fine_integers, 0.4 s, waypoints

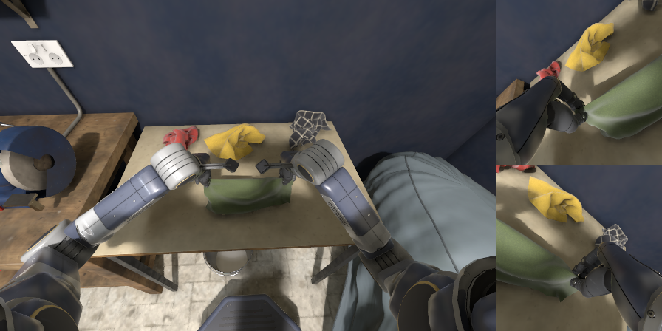R 461 -136 912, 0 0 -100, 100 1 0, 0, tips 16 37 125, 23 52 126, 4 52 126, -13 47 122, -28 49 109. L 465 103 912, -1 0 -100, -100 -1 1, 0, tips 16 -39 123, 21 -50 125, 7 -47 126, -12 -47 122, -27 -88 110. Base. Head -3 50. Camera 111 -4 1402, 64 -3 -77, -5 -100 0
46067,-13564,91173,-22135,-22284,80,31,1602,3690,12464,2258,5242,12629,420,5200,12600,-1267,4739,12205,-2797,4938,10914,46462,10267,91241,22271,-22090,-59,0,1606,-3862,12350,2146,-4963,12544,724,-4698,12583,-1231,-4689,12158,-2740,-8768,10968,0,0,0,-543,8716

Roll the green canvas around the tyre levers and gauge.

46052,-13574,91274,-22126,-22285,65,0,1946,7116,10777,1874,3195,11689,491,4018,12006,-1259,4793,12190,-2785,5012,10913,46420,10291,91258,22259,-22096,-63,0,1902,-6875,10803,1883,-3057,11659,477,-3700,12003,-1238,-4741,12168,-2712,-8892,10967,19,0,1,-548,8715
